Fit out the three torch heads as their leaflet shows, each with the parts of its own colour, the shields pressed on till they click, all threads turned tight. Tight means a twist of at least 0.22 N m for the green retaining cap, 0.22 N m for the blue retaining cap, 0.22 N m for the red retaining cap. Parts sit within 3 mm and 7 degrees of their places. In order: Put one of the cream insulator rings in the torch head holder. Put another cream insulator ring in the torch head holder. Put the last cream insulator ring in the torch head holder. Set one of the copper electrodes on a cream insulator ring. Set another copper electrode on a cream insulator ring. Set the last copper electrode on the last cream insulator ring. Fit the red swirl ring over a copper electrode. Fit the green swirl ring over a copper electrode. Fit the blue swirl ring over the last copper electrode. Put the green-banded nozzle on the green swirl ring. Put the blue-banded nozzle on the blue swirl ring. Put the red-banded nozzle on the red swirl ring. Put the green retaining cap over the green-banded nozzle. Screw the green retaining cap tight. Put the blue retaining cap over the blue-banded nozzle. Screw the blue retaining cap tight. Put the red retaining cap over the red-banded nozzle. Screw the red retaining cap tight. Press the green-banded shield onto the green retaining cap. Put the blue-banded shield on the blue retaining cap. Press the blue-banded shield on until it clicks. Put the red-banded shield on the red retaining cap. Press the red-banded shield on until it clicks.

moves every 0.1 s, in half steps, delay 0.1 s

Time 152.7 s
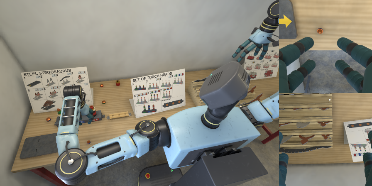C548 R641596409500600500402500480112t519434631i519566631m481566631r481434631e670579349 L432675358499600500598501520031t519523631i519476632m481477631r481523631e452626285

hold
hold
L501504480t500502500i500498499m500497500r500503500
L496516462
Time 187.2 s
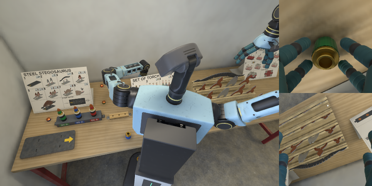C548 R640596398500600500403500523112t519434631i519566631m481566631r481434631e641579331 L516722476500600500595500469038t519527631i519472631m481473631r481527631e458655427

Lt500494500i500506500m500505500r500495500
Lt500488500i500512500m500511500r500489500
Lt500488500i500512500m500512500r500489500
Lt500495500i500506500m500510500r500490500
Lt500498500i500503500m500505500r500496500
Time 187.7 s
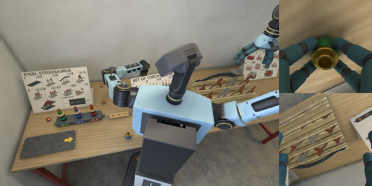C548 R640596398500600500403500523112t519434631i519566631m481566631r481434631e641579331 L516722476500600500595500469018t519517631i519482631m481482631r481518631e458655427

Lt500498499i500503499m500501499r500499500
Lt500493497i500510496m500508496r500493497
Lt500488495i500517493m500516493r500485494
Lt500488496i500518493m500517493r500484493
Lt500491497i500513495m500513495r500488495
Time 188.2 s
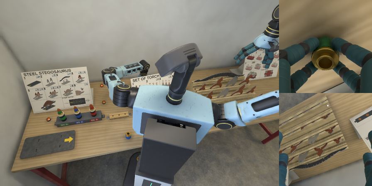C548 R640596398500600500403500523112t519434631i519566631m481566631r481434631e641579331 L516722476500600500595500469015t519515630i519484631m481484630r481516631e458655427

L499498497
Li500513495
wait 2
L499468497
L499434497
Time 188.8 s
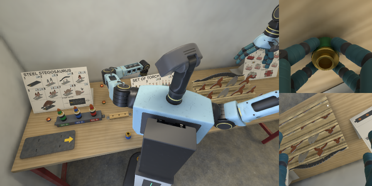C548 R640596398500600500403500523112t519434631i519566631m481566631r481434631e641579331 L516722476500600500595500469014t519514630i519485631m481485630r481515630e458655427

L499398497
L499380497t499490496i500515494m500514494r500486494
L499368497t499489496i500517493m500516494r500485494
L501364498t499488495i500519492m500518492r500483492
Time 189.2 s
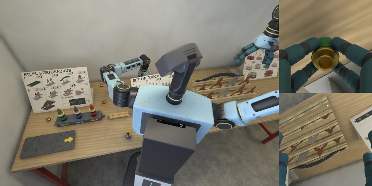C548 R640596398500600500403500523112t519434631i519566631m481566631r481434631e641579331 L516707476500600501595500469014t519514630i519485631m481485630r481515630e456650427

L501362498
L501362498
L499362497r500483493e515436514
Re501500503 L499366497e513420510
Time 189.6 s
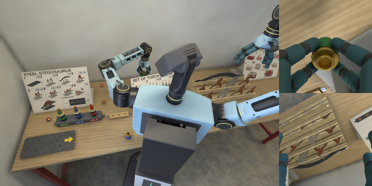C548 R640596398500600500403500523112t519434631i519566631m481566631r481434631e641579331 L516683476500600501595500469013t519514630i519485631m481485630r481515630e456641429

L499384497e510414503
L499410497e511428502
L499446497e509456501
Le506480501
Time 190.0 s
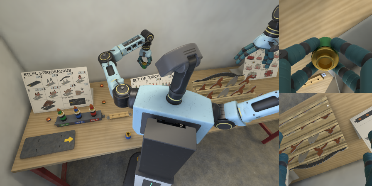C548 R640596398500600500403500523112t519434631i519566631m481566631r481434631e641579331 L516662475500600501595500469013t519514630i519485631m481485630r481515630e457627430

hold
hold
hold
hold
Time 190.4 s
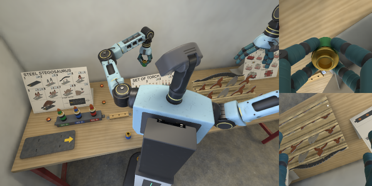C548 R640596398500600500403500523112t519434631i519566631m481566631r481434631e642579331 L516659476500600500595500469013t519514630i519485631m481485630r481515630e458625430

B493501508
B482502522
B470503538
B459503551
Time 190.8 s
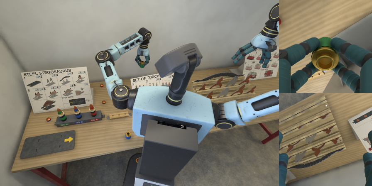C548 R637597399499600500402500518112t519434631i519566631m481566631r481434631e641579330 L510660471500600500596500473013t519514630i519485631m481485630r481515630e454625424

B450503560
B445503567
B444503569
B445503568
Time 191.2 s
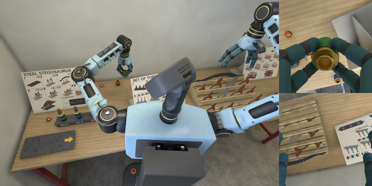C548 R616596392500600500400500499112t519434631i519566631m481566631r481434631e635579328 L478659439500600501600500492013t519514630i519485631m481485630r481515630e434625388

B450503562
B457502553
B467502541
B479502527
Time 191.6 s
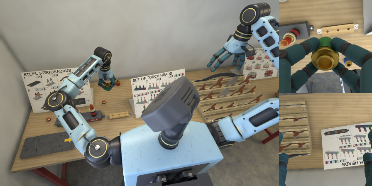C548 R600596385500600500402500482112t519434631i519566631m481566631r481434631e629579326 L456659407500600501600500510013t519514630i519485631m481485630r481515630e422625347

B491501511
hold
hold
hold
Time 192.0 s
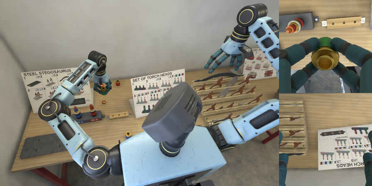C548 R598596385500600500402500479112t519434631i519566631m481566631r481434631e628579325 L453659402500600500599500513013t519514630i519485631m481485630r481515630e420625336

hold
L499494488
hold
hold
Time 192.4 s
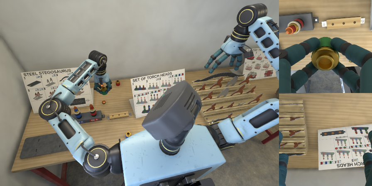C548 R598596384500600500402500479112t519434631i519566631m481566631r481434631e628579325 L453659401500600501599500513013t519514630i519485631m481485630r481515630e419625336

hold
hold
hold
hold
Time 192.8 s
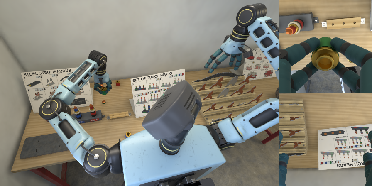C548 R598596385500600500402500479112t519434631i519566631m481566631r481434631e628579325 L453659402500600500599500513013t519514630i519485631m481485630r481515630e419625336

L477498491500480500500
L452498486500458500500
L427500481500430500500
L415500480500414500500
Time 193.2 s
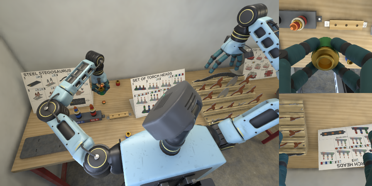C548 R598596385500600500402500479112t519434631i519566631m481566631r481434631e628579325 L450659401500600500597500523013t519514630i519485631m481485630r481515630e418625334

L411500478500402500500
L415500478500398500500
L421500479500398500500
L425502481498398501500
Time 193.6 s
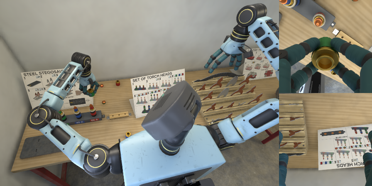C548 R598596385500600500402500479112t519434631i519566631m481566631r481434631e628579325 L432659397501600501563499578013t519514630i519485631m481485630r481515630e413626327

L428502483498398501500
L428502483498396501500
L431504484501396502500
L431504484501396502500
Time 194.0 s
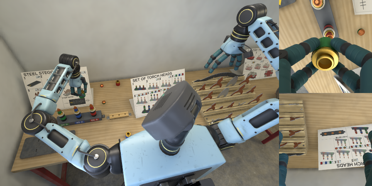C548 R598596385500600500402500479112t519434631i519566631m481566631r481434631e628579325 L419660394500600500504500600013t519514630i519485631m481485630r481515630e410627322

L433504482501398502500
L433506482500398500500
L431508484500398500500e494496487
L431510484500396500500
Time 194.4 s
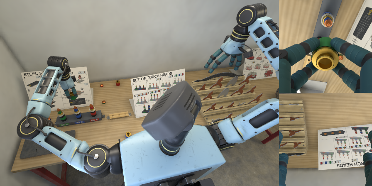C548 R598596384500600500402500479112t519434631i519566631m481566631r481434631e628579325 L408661392500600500450500587013t519514630i519485631m481485630r481515630e408628318

L430512482498396501500
L427516481498396501500
L427522481500398500500
L426528482501398502500
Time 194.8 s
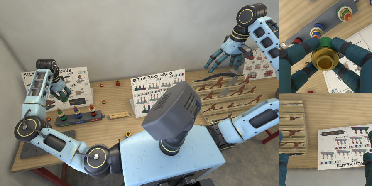C548 R598596385500600500402500479112t519434631i519566631m481566631r481434631e628579325 L394664389501600500405501531013t519514630i519485631m481485630r481515630e407628316

L427544481501398502500
L436558483499402503500
L455568487499424503500
L478566493501448502500
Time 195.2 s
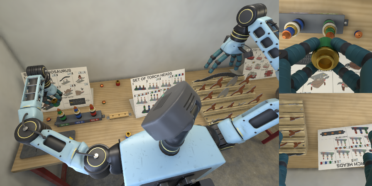C548 R598596384500600500402500479112t519434631i519566631m481566631r481434631e628579325 L381673386500600500405500470013t519514630i519485631m481485630r481515630e406630314

L493544497501474502500
L501520497
hold
hold
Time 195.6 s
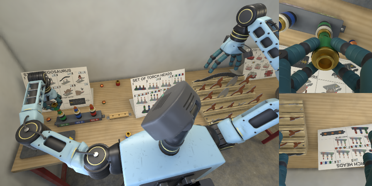C548 R598596385500600500402500479112t519434631i519566631m481566631r481434631e628579325 L379680385500600500411500455013t519514630i519485631m481485630r481515630e406633314

Lt499489496i501519492m501518492r501483492
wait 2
L503496498
L506496498
hold
